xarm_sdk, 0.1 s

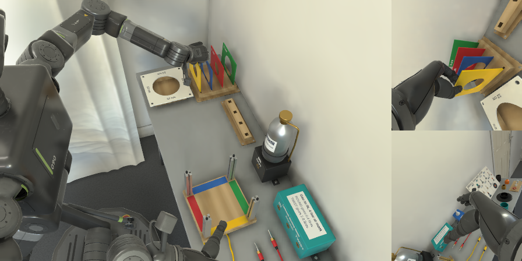R 499 -283 471, 67 57 -48, 66 -75 1, 96, tips 15 -12 123, 21 106 124, 4 106 125, -13 107 122, -28 104 102. L 444 582 162, -15 63 -77, -96 -27 -3, 0, tips 15 -39 124, 24 -53 126, 7 -53 125, -10 -40 63, -21 -39 57. Base. Camera 399 -489 1130, 2 59 -80, 100 -4 0
right.set_servo_cartesian([499.4, -283.3, 470.9, 178.9, -61.4, 41.9])
right.set_gripper_position(850)
right.move_thumb(15.0, -12.0, 123.1)
right.move_index(21.1, 105.7, 124.2)
right.move_middle(3.9, 106.3, 125.3)
right.move_ring(-12.5, 106.7, 121.6)
right.move_little(-28.2, 104.4, 102.2)
left.set_servo_cartesian([444.3, 582.3, 161.8, -177.9, 40.0, -73.2])
left.set_gripper_position(0)
left.move_thumb(15.2, -38.8, 124.4)
left.move_index(23.9, -52.9, 126.2)
left.move_middle(6.7, -53.4, 124.9)
left.move_ring(-9.6, -39.9, 62.7)
left.move_little(-20.7, -38.9, 56.7)
base.move(0.0, 0.0, 0.0)

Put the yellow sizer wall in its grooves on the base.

right.set_servo_cartesian([499.1, -283.3, 471.0, 179.1, -61.5, 41.8])
left.set_servo_cartesian([445.2, 569.3, 191.4, -177.3, 39.7, -74.8])
left.move_thumb(16.3, -54.1, 118.9)
left.move_index(21.6, -43.3, 122.9)
left.move_middle(6.2, -48.3, 122.6)
left.move_ring(-9.6, -39.9, 59.9)
left.move_little(-20.3, -39.9, 54.4)
